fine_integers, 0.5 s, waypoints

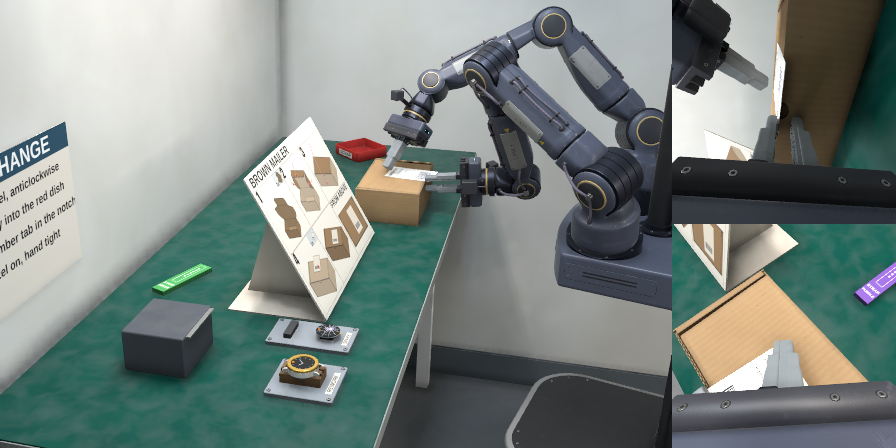R 590 117 106, 22 61 -76, 94 -35 0, 0. L 482 112 74, 95 29 -10, -10 -3 -99, 15. Base. Camera -223 1899 766, 44 -81 -39, -88 -48 0
59012,11741,10550,-21491,-14982,-7983,0,48216,11168,7351,-14221,10466,-9523,1466,0,0,0

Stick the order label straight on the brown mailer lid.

60760,13217,9366,-21600,-14836,-8004,40,48365,11491,6889,-14328,10564,-9357,1300,-42,-63,0
